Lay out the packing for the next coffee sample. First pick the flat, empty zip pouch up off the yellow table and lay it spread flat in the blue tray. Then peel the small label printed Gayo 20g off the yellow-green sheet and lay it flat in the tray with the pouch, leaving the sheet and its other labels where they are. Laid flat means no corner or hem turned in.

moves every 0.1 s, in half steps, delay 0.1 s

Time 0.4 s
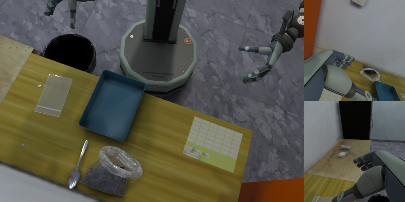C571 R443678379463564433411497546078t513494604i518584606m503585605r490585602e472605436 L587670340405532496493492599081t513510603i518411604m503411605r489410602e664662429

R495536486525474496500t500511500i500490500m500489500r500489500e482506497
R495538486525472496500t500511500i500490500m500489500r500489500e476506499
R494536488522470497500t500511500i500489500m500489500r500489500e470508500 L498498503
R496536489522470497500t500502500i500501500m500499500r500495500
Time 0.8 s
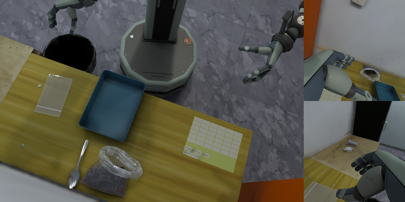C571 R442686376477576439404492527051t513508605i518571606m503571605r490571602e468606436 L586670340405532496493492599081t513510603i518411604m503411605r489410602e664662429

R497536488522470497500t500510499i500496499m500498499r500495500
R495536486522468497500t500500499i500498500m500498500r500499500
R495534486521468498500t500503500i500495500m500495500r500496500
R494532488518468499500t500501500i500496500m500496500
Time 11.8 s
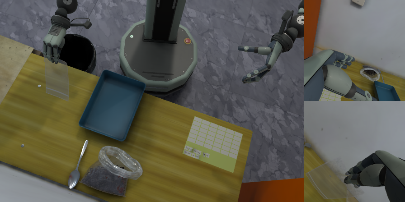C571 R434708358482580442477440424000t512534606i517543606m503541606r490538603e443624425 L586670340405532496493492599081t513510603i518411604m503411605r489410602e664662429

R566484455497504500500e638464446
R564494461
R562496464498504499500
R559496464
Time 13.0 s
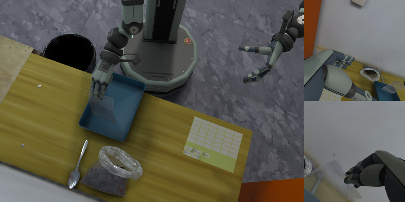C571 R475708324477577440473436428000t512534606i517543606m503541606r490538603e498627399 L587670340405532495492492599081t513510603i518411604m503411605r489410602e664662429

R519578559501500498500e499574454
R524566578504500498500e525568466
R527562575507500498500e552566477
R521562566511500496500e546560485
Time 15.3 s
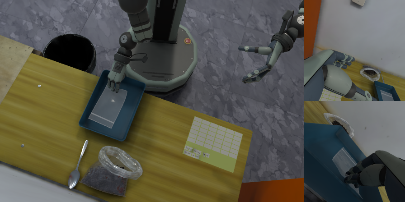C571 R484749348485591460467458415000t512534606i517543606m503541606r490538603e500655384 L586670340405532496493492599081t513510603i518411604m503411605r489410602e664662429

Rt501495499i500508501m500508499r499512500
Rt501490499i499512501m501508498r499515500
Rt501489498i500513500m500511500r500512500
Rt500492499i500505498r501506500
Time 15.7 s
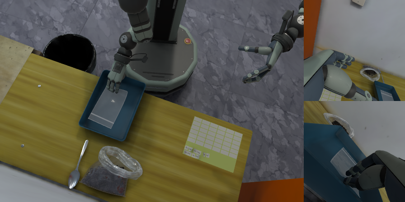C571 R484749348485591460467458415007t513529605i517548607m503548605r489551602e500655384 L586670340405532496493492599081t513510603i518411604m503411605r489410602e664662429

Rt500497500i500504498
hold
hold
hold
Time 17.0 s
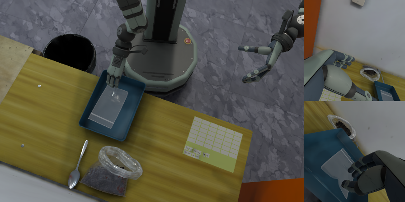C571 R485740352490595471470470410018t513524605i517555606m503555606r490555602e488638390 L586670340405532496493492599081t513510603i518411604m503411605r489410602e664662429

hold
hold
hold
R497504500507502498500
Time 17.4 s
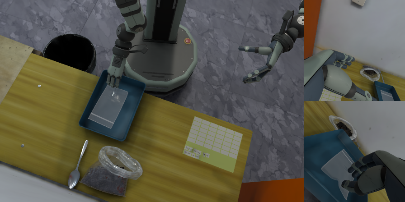C571 R485740352491596472470470409018t513524605i517555606m503555606r490555602e487637391 L587670340405532496493492599081t513510603i518411604m503411605r489410602e664662429

R498508499514504495500
R501512498520506493500
R504518498526508489500
R504520498528510489500
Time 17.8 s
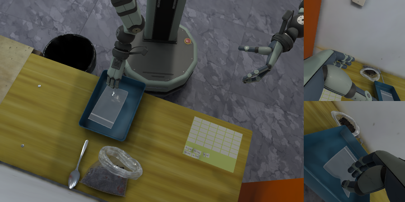C571 R485742352493598481467480408018t513524605i517555606m503555606r490555602e482636392 L586670340405532496493492599081t513510603i518411604m503411605r489410602e664662429

R503524500527508490500
R502528504522504491500
R501530508515502494500
R500526510508500496500
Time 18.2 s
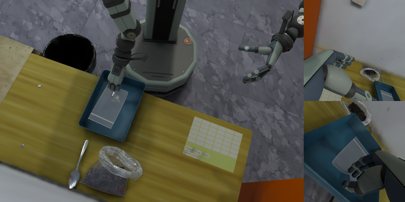C571 R487747352500600500461500408018t513524605i517555606m503555606r490555602e476636392 L586670340405532496493492599081t513510603i518411604m503411605r489410602e664662429

R501522508
hold
R499508504
hold
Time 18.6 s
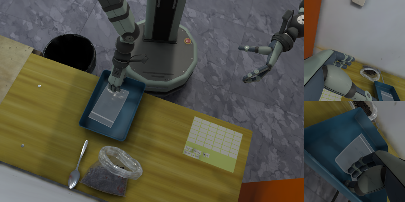C571 R487751354501600503461503408018t513524605i517554605m503554605r490555602e476639391 L587670341405532496493492599081t513510603i518411604m503411605r489410602e664662429

Rm501501500
hold
hold
R499488504m500502501
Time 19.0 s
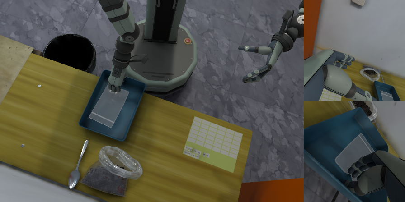C571 R487751353501600503461503408017t513524605i517553605m504554605r490555602e476639391 L586670340405532496493492599081t513510603i518411604m503411605r489410602e664662429

R499468504i501502501
R503454500m499500500
R505454496
R504470498i500499500
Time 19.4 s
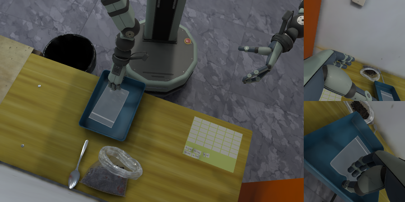C571 R488744353501600503461504408019t513524605i518555606m503555606r490555602e475635394 L586670340405532496493492599081t513510603i518411604m503411605r489410602e664662429

hold
hold
hold
hold
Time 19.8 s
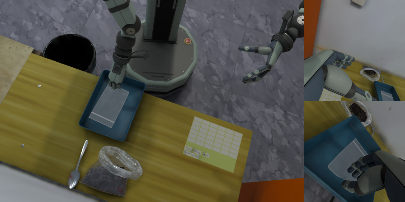C571 R488742353501600503462504408018t513524605i518554606m503555605r490555602e475632396 L586670340405532496493492599081t513510603i518411604m503411605r489410602e664662429

R499498502 Li499500500m500506500r500501500
Li498500500m500528495r500517501
Li496500500m501547477r501544490
Li496500500m502543463r502553464
Lm503525466r502538456
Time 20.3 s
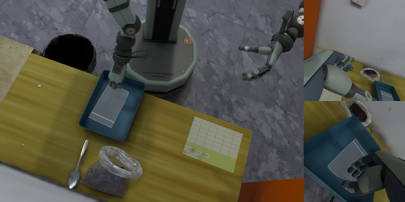C571 R488742353501600503462504408018t513524605i518554606m503555605r490555602e475632396 L586670340405532496493492599073t513510603i516411604m503439599r490429602e664662429

hold
hold
Lm500500495r500500495
R499496502 Lr500499496
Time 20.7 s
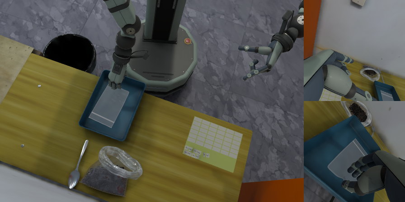C571 R488742353501600503462504408018t513524605i518554606m503555605r490555602e475632396 L586670340405532496493492599060t513511603i513412604m506464566r492467559e664662429

R500478503496494499500
R503456502493486500500
R510432503488478499500e469460542
R522418501486472499500e466456552
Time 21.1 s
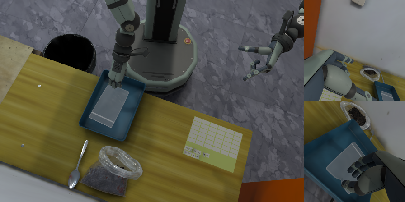C571 R489738353501600501466501406018t513524605i518554606m503555605r490555602e474629399 L586670340405532496493492599060t513511603i513412604m505463562r492466555e664662429

R537426500484468498500
R554446498484468498500
R568462496484468498500
R578472493483468500500
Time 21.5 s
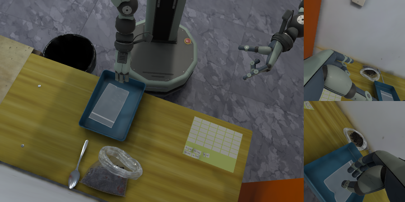C571 R497723352504599490487491401018t513524605i518554606m503555605r490555602e469621408 L586670341405532496493492599060t513511603i513412604m505463562r492466555e664662429

R583478492483468500500
R588480493484468498500
R588478493484468498500
R586478495484468498500
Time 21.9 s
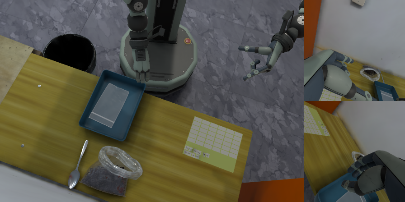C571 R514718350507598480510479403018t513524605i518554606m503555605r490555602e474620407 L587670340405532496493492599060t513511603i513412604m505463562r492466555e664662429

R586480495484468498500
R588480493484468498500
R586480492484468498500
R582480494484468498500
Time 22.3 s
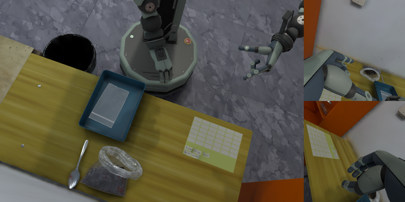C571 R533714348514595471532468411018t513524605i518554606m503555605r490555602e480621405 L586670340405532496493492599060t513511603i513412604m505463562r492466555e664662429

R565484496487474498500e507516480
R544488498491482498500e504514485
R521492498
hold
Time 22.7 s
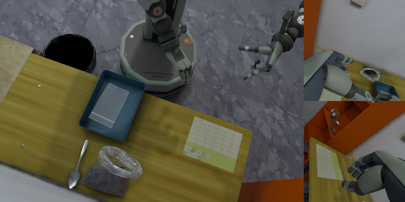C571 R548710346521592466548460422018t513524605i518554606m503555605r490555602e482623401 L586670340405532496493492599060t513511603i513412604m505463562r492466555e664662429

R500498503
hold
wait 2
Rt503502500i500504500m500501500
Rt523512497i500517501m500510503r500505501
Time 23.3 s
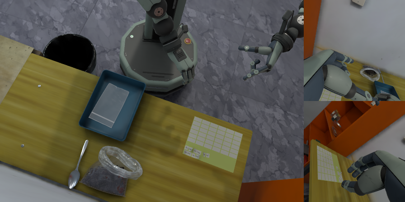C571 R549710346521591466548460422018t513524605i518554606m503555605r490555602e483624401 L586670340405532496493492599060t513511603i513412604m505463562r492466555e664662429

Rt539528487i502545492m500538502r499517502
Rt539541473i504556481m500556494r497541497
Rt518548464i504544479m501558480r496558482
Rt497540467m501536481r497545481
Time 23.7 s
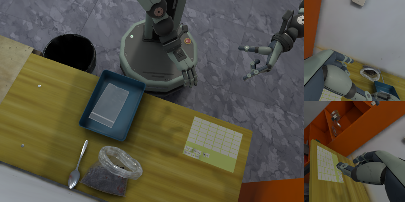C571 R549710346521592466548460422033t550547595i520595601m503589609r488573605e483624401 L586670340405532496493492599060t513511603i513412604m505463562r492466555e664662429

Rt490524480i501508493
Ri500504495m500508492r500508493
Rt495504498i500503496r500506494
R499500502i500500499r500504496 L498502503
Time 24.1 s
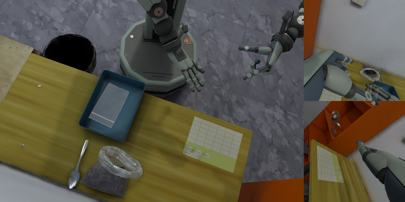C571 R549710346521591466548460422024t550586562i522618584m504625589r485618586e483624401 L586670340405532496493492599060t513511603i513412604m505463562r492466555e664662429

R499510502t498501501i500503496e497514498 L498510503e500510497
R498522503e497526498 L499520502e500522497
R498534503t501499500e498536499 L499532502e500534497
R499542502t499500500e502544497 L499542502e500540497
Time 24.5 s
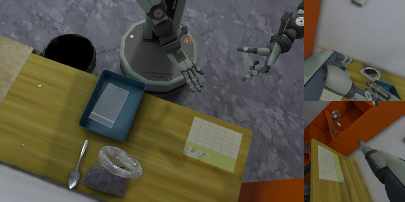C571 R549713346521592466548460422024t547587563i522618585m503628586r485622582e483626401 L586673340405532496493492599060t513511603i513412604m505463562r492466555e664664429

R499552502t499500500e503552492 L498552503e500546500
R499550502t499501500i500499500e502550494 L498550503e501544498
R499544502i500502497e501546496 L499544502e500542497
R499538502e500542500 L499536502e500540497
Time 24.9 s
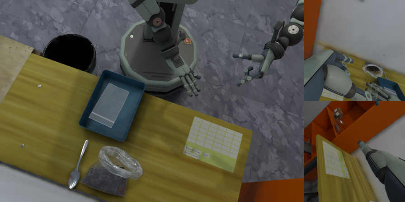C571 R549723346521592466548460422024t547587563i522618585m503628586r485622582e483636400 L586684340405532496493492599060t513511603i513412604m505463562r492466555e664673430

R499538502e500542500 L498538503e500540497
R498540503e500542500 L498540503e498540499
R498542503e501544498 L499542502e500540497
R499540502t499500500e500542500 L499538502e500540497
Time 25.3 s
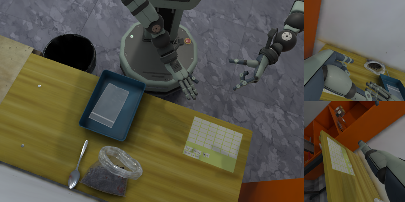C571 R549732346521591466548460422024t547587562i522618585m503628586r485622582e483645400 L586692340405532496493492599060t513511603i513412604m505463562r492466555e664682430

R499538502e500542500 L498538503e500540497
R499538502e500542500 L498538503e500540497
R499538502e498542499 L499538502e500540497
R499540502e500544497 L499540502e500540497
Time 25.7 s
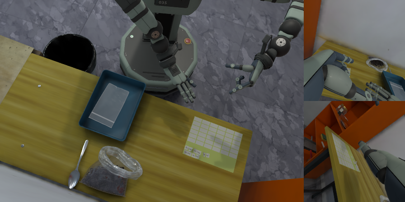C571 R549740346521592466548460422024t546587562i522618585m503628586r485622582e483654400 L586701341405532496493492599060t513511603i513412604m505463562r492466555e664691429

R499540502i500499500e501542498 L499540502e500540497
R499540502i501502497e500542500 L498538503e498540499
R499538502e500542500 L499538502e498540499
R499534502e498540503 L498534503e500540497
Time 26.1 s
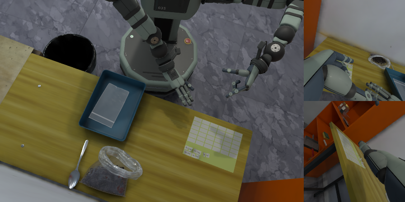C571 R549749346521592466548460422023t546587562i522617586m503628586r485622582e483662400 L586710340405532496493492599060t513511603i513412604m505463562r492466555e664700429

R499524502e498532506 L499524502e500534497
R498512503e499518504 L499512502
Re500506500
hold
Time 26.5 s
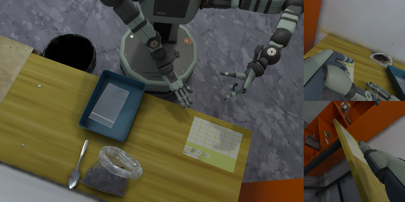C571 R549755346521591466548460422024t546587562i522618585m503628586r485622582e482669401 L587715340405532496493492599060t513511603i513412604m505463562r492466555e664707429

hold
hold
R501502498 L497500500i500501500
R512504484 L489504492500494493500t500497501i500504501
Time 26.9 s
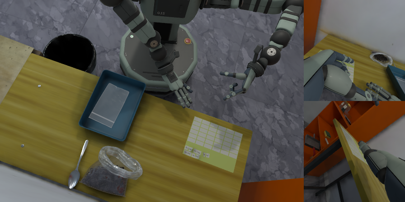C571 R549755346521591466548460422024t546587562i522618585m503628586r485622582e482669401 L586715340405532496493492599060t513511603i513412604m505463562r492466555e664707429

R525506466 L481508478501488488500t500493501i500507499
R537510453 L469514464503484482500t500491499i500507494
R543512445i500499500 L463520453505478476500t500489494i500509490
R546512442i500502497 L458522449505476474500t500489489i500508487
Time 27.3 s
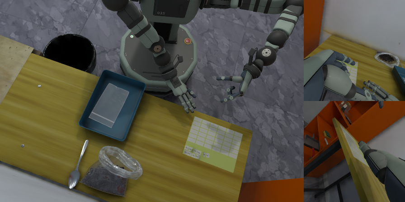C571 R554756340521592466548460422024t546587562i522618585m503628586r485622582e487672398 L583718336409539489485491598049t513504604i513422605m505463562r492466555e661701425

R543512445 L457522448506476472500t500489488i500509491
R534520458i500504495 L457524448506474472500t500490491i500509495
R523526472 L457522448505474474500t501490496i501510499
R511528486 L457522448505474474500t501490498i501510500
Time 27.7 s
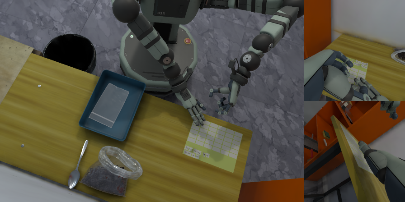C571 R563760328521592466549460422024t546587562i522618585m503628586r485622582e495679393 L576723323421557476466492594029t513490592i513433592m505463562r492466555e649687412

R504524495 L458524446505476474500t501490500i501505500
R499520502i500499500 L458524446506476472500t501491500i501505500
R499516502i500502497 L458524446506474472500i500504500
Ri500499500 L455524447503474472500t499504499i500505498
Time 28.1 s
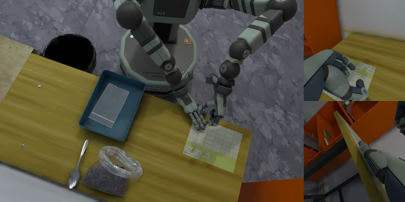C571 R565765326521591465548459422024t546587562i522618584m503628586r485622582e498684391 L568729311439572467449496586013t514479591i514442592m505463562r492466555e627677399

Ri501502497 L457528448505474474500t499505500i500501500
Ri501500499 L459528447506476472500t500502500i500501500
R498504503i501500499 L462532447505476474500t501497500
Ri501500498 L466544442504480478500t501495499
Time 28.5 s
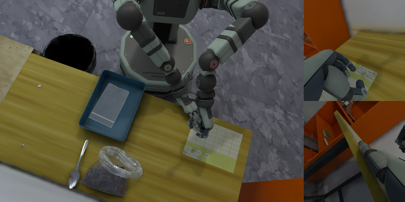C571 R565766326522591465548459423025t546587562i522620582m503629586r485622582e498685390 L560734299462584461434505575013t514480591i515445591m505463562r492466555e599677389

Ri501500498 L471556436503484482500t500495498i501505498
Ri500500497 L477552443501488488500t501491496i502510495m500500497r500500498
L484538461499492492500t500499500i500499500m499500500r500500501
Ri500500496 L494516481m500500501r500500501
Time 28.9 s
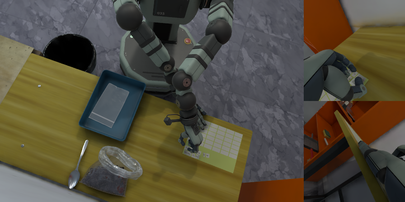C571 R564766326522591465548459423026t546587562i523621581m504629585r485622582e498685390 L554745286478589460426512566004t515474589i515450590m505463562r492466555e574694383

Ri500500498 Lr500500501
Ri500500501
Ri500500503m500499502
Rm500498502r500499501
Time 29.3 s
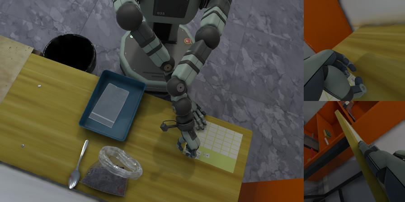C571 R564766326521591465548459423026t546587562i523621578m504630584r485622581e498685390 L554747284480589459425514565007t515475590i515446591m505463562r492466556e569700382

Ri500498503m500498503 L500498503
Ri500499501 L504506501
R500502500i500499501m500498503r500499501 L510522497
R500504500m500499501 L512530497
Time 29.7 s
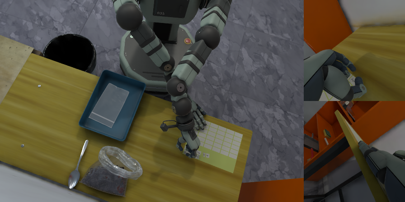C571 R564766326521591465548459423026t546587562i523621581m504630585r485622582e498685390 L554748283480589459425514565008t515475590i515446591m505463562r492466556e569700382

L508526499
R500504503m500499500r499499501 L503520502
Ri500499502m500498501 L500518503
Rm500499500 L500514503
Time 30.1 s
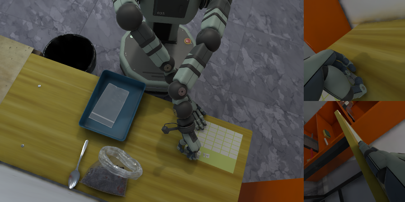C571 R564766326522591465548458423026t546587562i523621581m504629585r485622582e498685390 L555753283480589459425514565008t515475590i515446591m505463562r492466556e570703381

Rm500499499 Lt500501501
Rm500499499r500499501
Rm500499499
Rm501500498 Lt499502502
Rm501500497 L500504503
Rm501501496r501499501 L500498503t498502503
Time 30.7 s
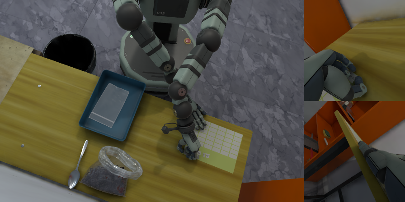C571 R564766326522591464548458423026t546587562i522621581m503629585r485621582e498685390 L555754283480589458425514565007t515474589i515446591m505463562r492466556e570703381

Rm500502495 L503496502
Ri500498502m500500499 Lt498502502
Rm500499503 L506498502
Ri499497503m500500501 L509496502
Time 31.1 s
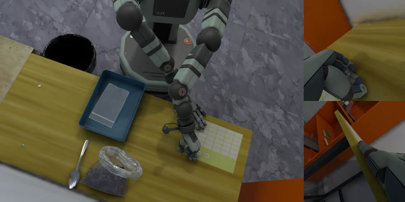C571 R564767326522591465548459423027t546587562i523622580m504631581r485622581e498685390 L556753283480589459425514565008t515475591i515446591m505463562r492466556e571702381

Rm500499502r501498502 L509494502
Rm500499502r501498503 L509492502t499501500
L508492503t501499499
R499504502i499497504 L508494503
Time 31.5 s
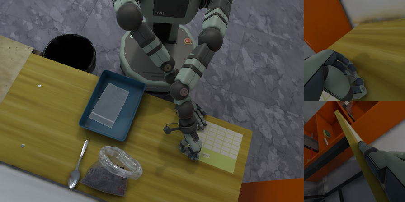C571 R564766326522591465548459423026t546587562i523621580m504630584r485622581e498685390 L557753282480589459425514565009t513477592i515446591m505463562r492466556e572701381

Lt501499499
Rm500499502
hold
Ri500496504m500498502
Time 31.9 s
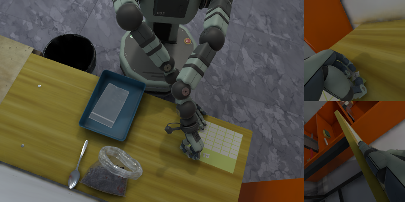C571 R564766326522591464548458423026t546587562i522621581m504630585r485622582e498685390 L558752283480589459425514565008t514476591i515446591m505463562r492466556e573700381

hold
Rm499498501
hold
L502498504
